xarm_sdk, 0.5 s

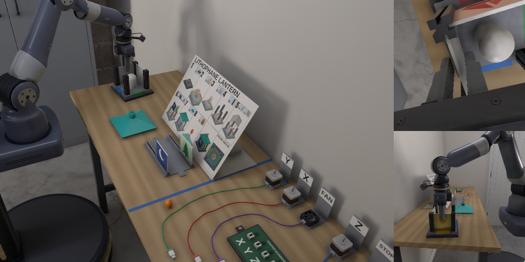R 530 238 100, 0 0 -100, 13 -99 0, 17. Base. Camera 71 -1211 850, 41 69 -59, 88 -48 5
arm.set_servo_cartesian([530.1, 238.1, 99.6, 179.9, 0.2, 7.5])
arm.set_gripper_position(134)
base.move(0.0, 0.0, 0.0)

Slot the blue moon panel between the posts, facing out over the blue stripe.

arm.set_servo_cartesian([529.1, 235.7, 127.4, 179.9, 0.2, 7.0])
base.move(-0.1, 0.1, 0.0)
